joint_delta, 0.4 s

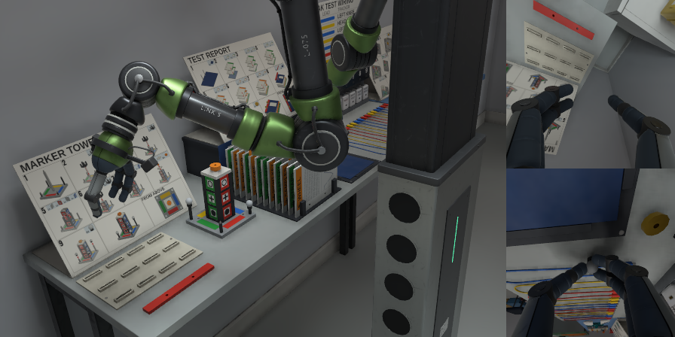R joints 28 24 42 -34 -96 -14, 438 -532 19, 0 -38 -93, 100 0 0, 6, tips 0 -13 144, 12 10 146, -12 11 146. L joints 37 -15 132 -33 -87 -107, 329 467 261, 29 10 -95, -35 94 0, 50, tips 0 34 145, 12 -33 147, -12 -32 146. Torso joints 845. Base. Camera -462 914 715, 61 -67 -43, -76 -65 -6

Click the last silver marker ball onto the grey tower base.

R479370833467393311494t500519490i500485493m500484493 L501500500501501499501i500500500m500500500
